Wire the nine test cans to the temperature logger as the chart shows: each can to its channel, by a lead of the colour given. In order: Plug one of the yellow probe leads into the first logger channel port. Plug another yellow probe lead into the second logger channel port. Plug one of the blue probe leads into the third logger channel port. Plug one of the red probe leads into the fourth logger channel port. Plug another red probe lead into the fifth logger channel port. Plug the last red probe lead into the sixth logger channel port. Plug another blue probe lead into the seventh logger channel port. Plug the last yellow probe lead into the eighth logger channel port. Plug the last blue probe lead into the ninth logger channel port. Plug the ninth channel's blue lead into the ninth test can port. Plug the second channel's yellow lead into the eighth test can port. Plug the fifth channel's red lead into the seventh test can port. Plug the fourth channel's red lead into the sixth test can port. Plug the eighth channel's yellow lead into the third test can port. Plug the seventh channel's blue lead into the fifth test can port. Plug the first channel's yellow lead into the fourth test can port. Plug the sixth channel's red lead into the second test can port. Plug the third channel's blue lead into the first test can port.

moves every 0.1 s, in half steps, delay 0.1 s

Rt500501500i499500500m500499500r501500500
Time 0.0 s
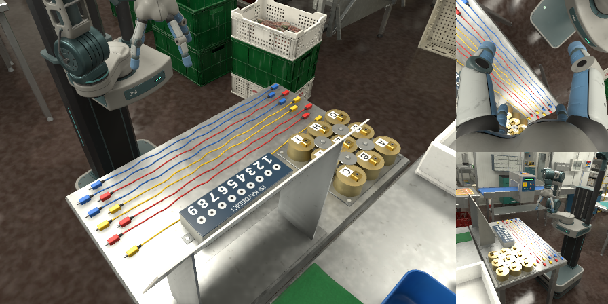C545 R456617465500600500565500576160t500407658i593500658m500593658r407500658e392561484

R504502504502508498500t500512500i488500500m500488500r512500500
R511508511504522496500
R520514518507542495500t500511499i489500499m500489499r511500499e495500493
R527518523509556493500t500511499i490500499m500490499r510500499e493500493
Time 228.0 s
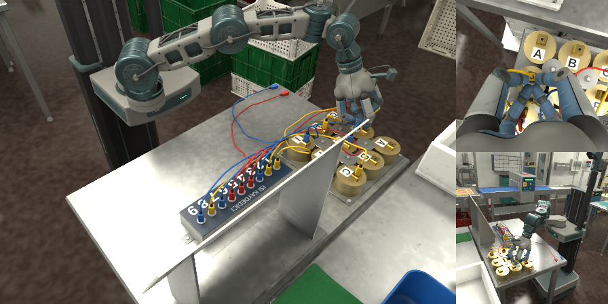C545 R594661442536590476408530477008t500482656i518500656m500510653r491500652e501604466

Rt500515492i476500487m500485491r515500491
R498510500t500521487i468500478m500477483r523500483
R500514500t500522487i467500478m500476482r524500483
R500518500i467500477m500476482r524500482
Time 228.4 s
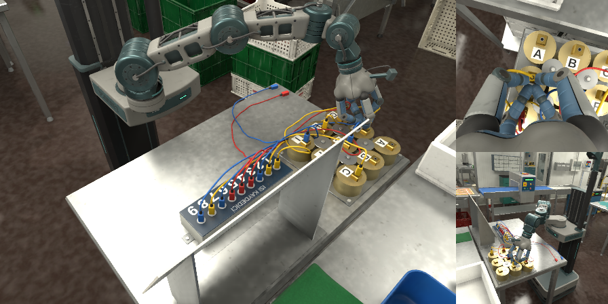C545 R594661442536590476408531477007t500483655i518500656m500509652r491500652e501604465

R498522500
R498526500
R498526500
hold
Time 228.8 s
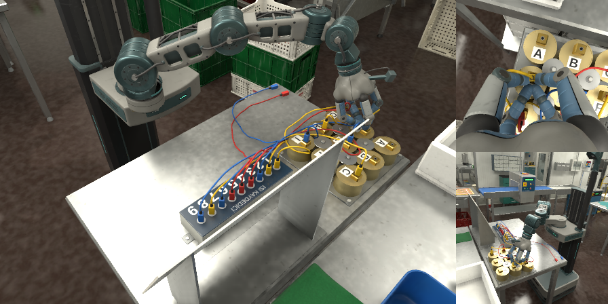C545 R594662442536590476408531477007t500483655i518500655m500509652r492500652e500605465

R500520500
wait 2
R500514500t500519489i470500481m500479485r520500485
R498510500t500509495i484500491m500493495r507500495
R500508498t500497501i501500500m500510503r490500503
R500508498t500493502i507500502m500516505r484500505
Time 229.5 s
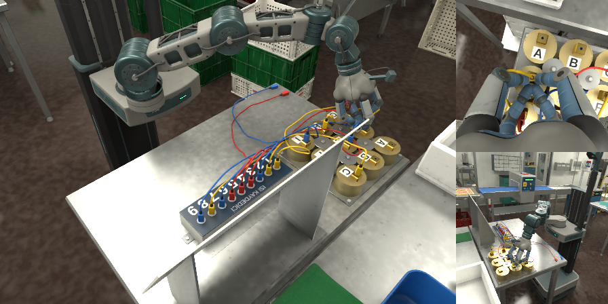C545 R594662442536590476408531477010t500481656i519500656m500511653r489500653e501605465

R500506498t500492502i507500502r483500505
Rt500493502i507500502m500510503r485500504
Ri503500501m500506502r490500503
R500498502m500504501
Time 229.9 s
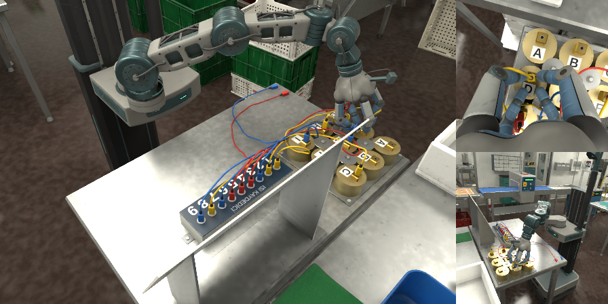C545 R594663442535591476407530477032t500474658i526500658m500525657r472500658e501605465

R500498502i499500500m500503501
R500494500t500499500r499500501
R500484500r501500500
R500472502r502500500
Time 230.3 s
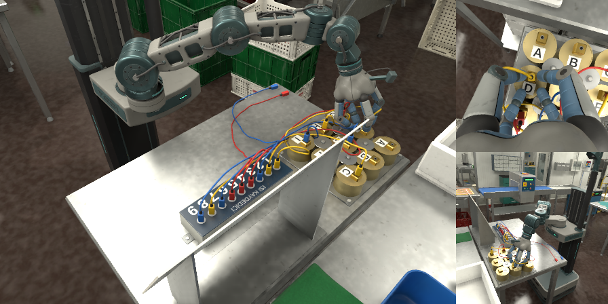C545 R594661442535591477407530477034t500473658i525500658m500527658r469500659e501604465

R497456506t500499500r503500499
R491444511498496500500t500500499m500500501r504500499
R477440524494478503500t500501500m500499500r504500499
R464444534489456509500r504500499e461460506
